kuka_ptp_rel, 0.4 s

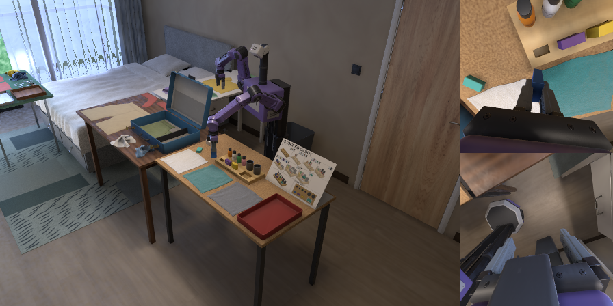R joints 167 -17 -74 136 40 -69 -66, 179 -485 1112, 0 0 -100, 0 -100 0, 94. L joints 129 17 19 86 -18 -59 21, 566 231 944, 0 0 -100, 30 95 0, 19. Torso joints 779. Base. Camera 1431 2231 2207, -38 -77 -51, -90 44 1

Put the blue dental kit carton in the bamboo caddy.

L: PTP_REL {A1 1.55, A2 4.05, A3 1.56, A4 4.40, A5 -5.36, A6 0.13, A7 -12.42}
L: GRIP(17.5)
